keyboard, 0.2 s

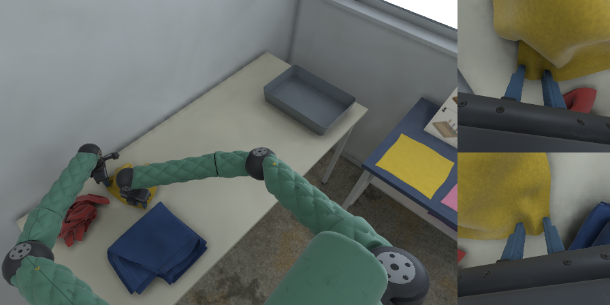R -384 1202 603, -1 100 1, 96 1 -28, 29. L -556 1203 719, 0 100 0, 36 0 -93, 27. Base. Camera 1219, 0 81 59, 100 1 0

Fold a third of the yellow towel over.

R> a1 w1 x6 L> s1 x6
